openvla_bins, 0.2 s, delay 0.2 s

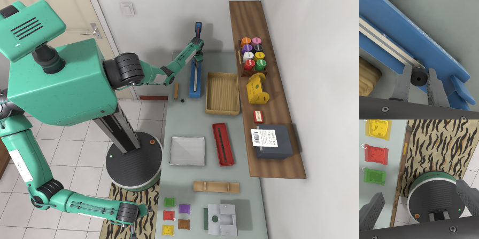R -198 467 932, 4 47 88, -94 32 -14, 110. L 134 -437 1511, 4 48 88, -43 -78 45, 23. Base. Camera 1229, -4 -47 -88

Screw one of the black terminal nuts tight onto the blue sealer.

128 128 128 128 128 128 255 127 128 128 128 128 128 0 128 128 128
